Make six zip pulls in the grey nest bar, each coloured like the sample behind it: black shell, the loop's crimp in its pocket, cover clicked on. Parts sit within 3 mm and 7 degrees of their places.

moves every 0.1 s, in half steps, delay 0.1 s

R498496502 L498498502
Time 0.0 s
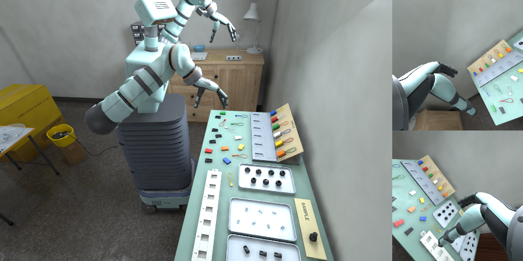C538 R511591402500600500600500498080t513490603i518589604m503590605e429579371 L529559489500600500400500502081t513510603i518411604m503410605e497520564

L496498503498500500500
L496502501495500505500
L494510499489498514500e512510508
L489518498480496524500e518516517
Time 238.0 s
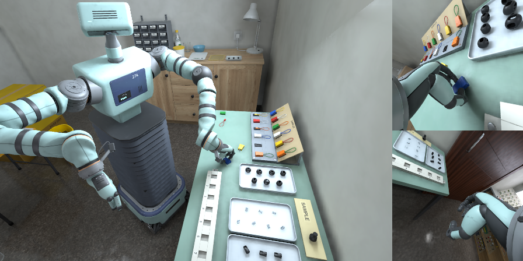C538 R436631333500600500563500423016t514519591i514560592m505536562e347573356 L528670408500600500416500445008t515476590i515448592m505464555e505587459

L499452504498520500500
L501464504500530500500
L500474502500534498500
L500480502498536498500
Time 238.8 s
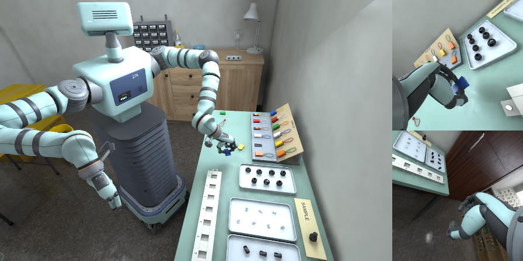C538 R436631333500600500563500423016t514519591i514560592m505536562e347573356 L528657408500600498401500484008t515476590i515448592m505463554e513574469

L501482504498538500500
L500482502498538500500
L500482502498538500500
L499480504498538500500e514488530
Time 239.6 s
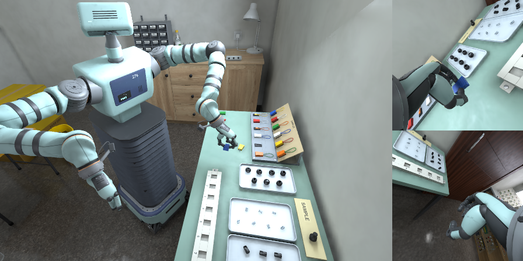C538 R436631333500600500563500423016t514519591i514560592m505536562e347573356 L528650409498600494409500541008t515476590i515448592m505463554e521569485

L503482506496538503500
L503482507496538503500
L506484509498538502500
L506484509498538500500
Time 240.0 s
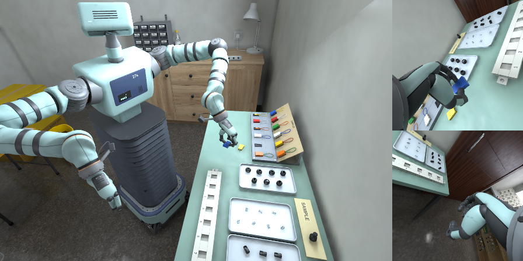C538 R436631333500600500563500423016t514519591i514560592m505536562e347573356 L529646409495600494425500566008t515476590i515448592m505463554e524569494

L506484511498538500500
L509486513498538502500e503490524
L509490513498538502500
L509490513498538502500
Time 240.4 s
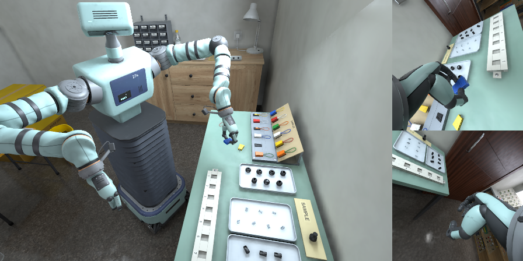C538 R436631333500600500563500423016t514519591i514560592m505536562e347573356 L531644411492600495447500585008t515476590i515448592m505463554e526568501

L509494515500538502500
L511494514498538502500
L511496514498538502500
L509498517500538502500
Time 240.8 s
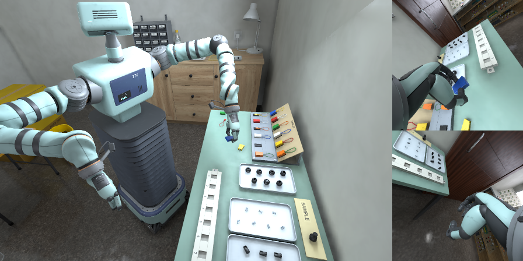C538 R436631333500600500563500423016t514519591i514560592m505536562e347573356 L533642413489599496473500596008t515476590i515448592m505463554e526569505

L509498517500540502500
L509498515498540502500
L509498513498538502500
L509498513500538502500
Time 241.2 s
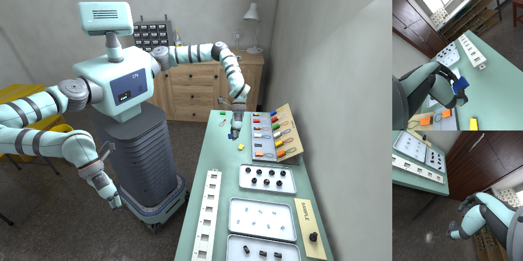C538 R436631333500600500563500423016t514519591i514560592m505536562e347573356 L535642416487599500502501600008t515476590i515448592m505463554e528579508

L509498515500538502500
L507498513500534502500
L506496511500526502500
L503496507500520500500
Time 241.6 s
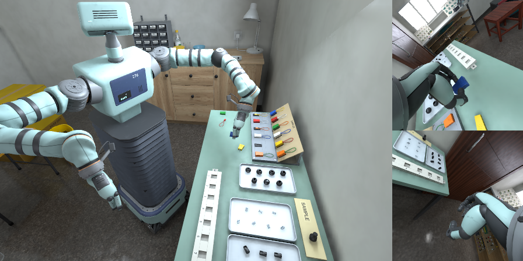C538 R436631333500600500563500423016t514519591i514560592m505536562e347573356 L537642419486599504530501596008t515476590i515448592m505463554e528585506

L501498506500514500500
L501498506500510500500
hold
hold
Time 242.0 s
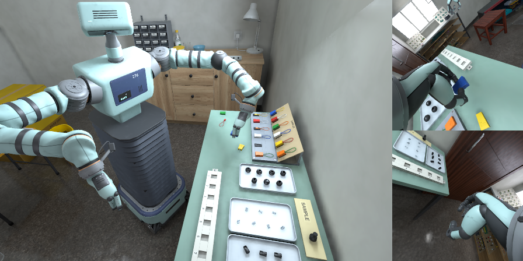C538 R436631333500600500563500423016t514519591i514560592m505536562e347573356 L538642420486599505541501591008t515476590i515448592m505463554e528587504

hold
B500503503
B502513510
B505527520
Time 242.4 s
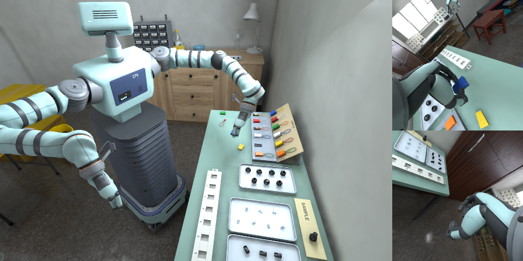C538 R437631334500600501564500423016t514519591i514560592m505536562e348573357 L539642421486599506541501591008t515476590i515448592m505463554e528587505

B508541530
B509550538
B509556542
B510559544
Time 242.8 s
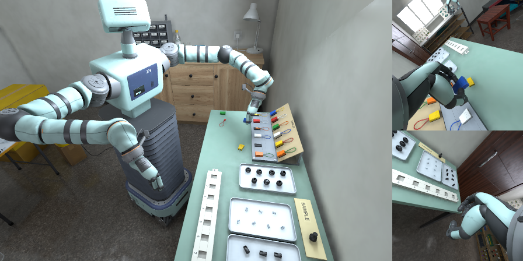C538 R468631351499600500571501430016t514519591i514560592m505536562e372573363 L560643449485599504531501595008t515476590i515448592m505463554e538587526

B510557543
B508550538
B506541531
B505529523
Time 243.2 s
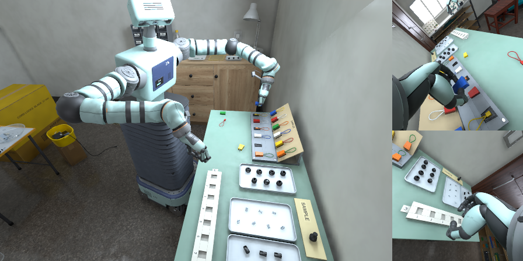C538 R501631377499600500579501439016t514519591i514560592m505536562e406573377 L581643485485599502520501598008t515476590i515448592m505463554e550587560

B503515512
L492494491
hold
hold
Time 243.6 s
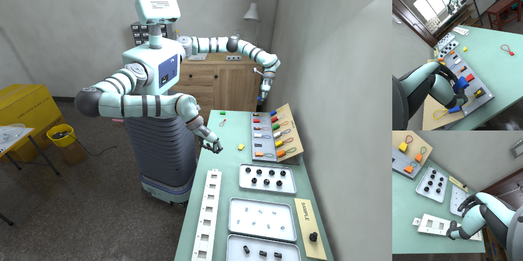C538 R509631384499600500581500442016t514519591i514560592m505536562e416573383 L585642494485599501516501599008t515476590i515448592m505463554e553587572

hold
hold
hold
hold
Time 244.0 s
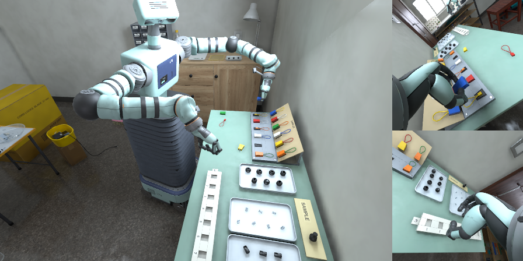C538 R508631383500600500581500442016t514519591i514560592m505536562e417573383 L585642494485599501516501599008t515476590i515448592m505463554e553587572

hold
hold
L498500500
L496512499
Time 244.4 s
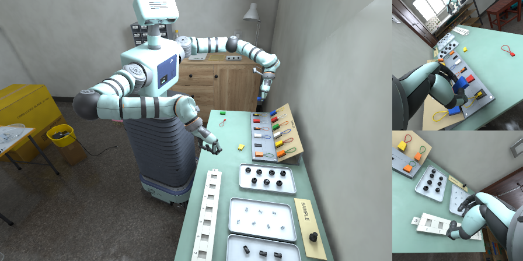C538 R508631383500600500581500442016t514519591i514560592m505536562e417573383 L585642493485599502516501599008t515476590i515448592m505463554e553587572

L493528495e498534490
L495546497
L496556501
L498552502
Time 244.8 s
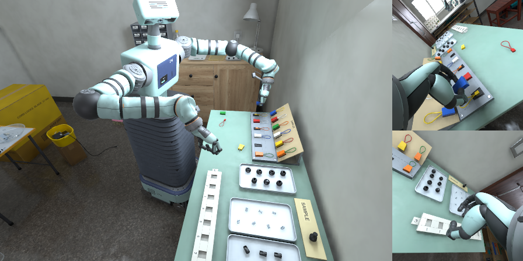C538 R508631383500600500581500442016t514519591i514560592m505536562e417573383 L584651492485599502516501599008t515476590i515448592m505463554e553593570

L498542500
L498530502
L498518502
L498508502
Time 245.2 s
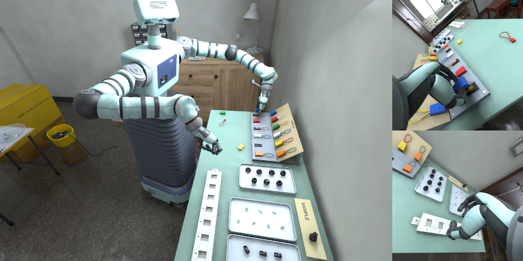C538 R508631383500600500581500442016t514519591i514560592m505536562e417573383 L584660492485599502516501599008t515476590i515448592m505463554e552599569

hold
hold
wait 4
L494504503500502500500
L493512503498504500500
